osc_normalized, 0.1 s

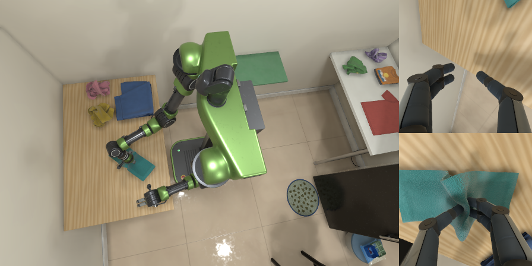R 509 0 81, 11 -8 -99, 77 -63 14, 3, tips 0 -11 144, 12 9 146, -12 9 146. L 434 290 141, 61 8 -79, -78 -11 -62, 40, tips 0 29 146, 12 -28 147, -12 -28 147. Base. Camera 210 297 1524, -14 -27 -95, -98 19 9

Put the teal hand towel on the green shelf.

[0.028, -0.018, 0.069, -0.037, -0.064, 0.064, 1.00, 0.000, 0.000, 0.000, 0.000, 0.000, 0.000, 0.000, 0.000, 0.000, 0.000, 0.000, 0.000, 0.000, 0.000, 0.000, 0.36, 0.000, 0.000, 0.000, 0.000, 0.000, 0.000, 0.000, 0.000, 0.000, 0.000, 0.000, 0.000]
